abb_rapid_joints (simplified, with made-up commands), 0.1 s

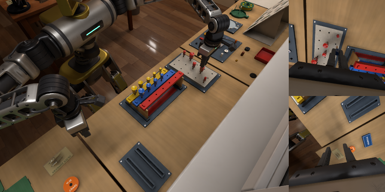R joints 103 74 -83 122 104 -105 -14, 340 -300 1023, 0 0 -100, 90 -44 0, 40. L joints 107 44 -111 81 103 -83 25, 519 278 945, 0 0 -100, -15 -99 0, 11. Torso joints 375. Base. Camera 635 -351 1527, -34 44 -83, 81 59 -2
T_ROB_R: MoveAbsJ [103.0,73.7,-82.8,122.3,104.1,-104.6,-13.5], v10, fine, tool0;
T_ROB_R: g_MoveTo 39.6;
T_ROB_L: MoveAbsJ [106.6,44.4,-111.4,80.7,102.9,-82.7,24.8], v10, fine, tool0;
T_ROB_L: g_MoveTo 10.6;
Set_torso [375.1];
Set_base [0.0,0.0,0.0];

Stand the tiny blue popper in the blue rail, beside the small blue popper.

T_ROB_R: MoveAbsJ [103.1,73.7,-82.8,122.3,104.2,-104.7,-13.5], v10, fine, tool0;
T_ROB_L: MoveAbsJ [110.7,45.8,-110.4,91.5,104.2,-84.7,34.1], v500, fine, tool0;
T_ROB_L: g_MoveTo 6.8;
Set_base [0.2,0.0,0.0];
